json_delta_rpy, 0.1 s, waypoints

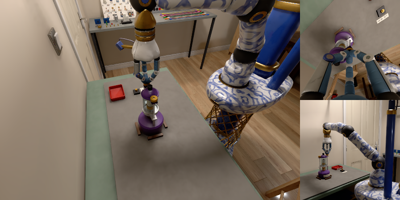R 599 -45 249, 1 0 -100, -98 -21 -1, 0, tips 0 -9 147, 7 2 147, -6 2 147. Base. Camera 804 342 567, -35 -62 -70, -86 51 -2

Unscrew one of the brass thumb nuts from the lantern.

{"arm": {"position": {"x": 0.5, "y": -0.1, "z": -5.3}, "rotation": {"roll": -0.1, "pitch": 0.2, "yaw": 7.5}, "thumb": {"thumb_x": 0.0, "thumb_y": 6.6, "thumb_z": -3.5}, "index": {"index_x": -8.5, "index_y": -4.4, "index_z": -5.0}, "middle": {"middle_x": 8.5, "middle_y": -3.9, "middle_z": -5.0}}, "base": {"forward": 0.3, "left": 0.8, "turn_left": 0.0}}
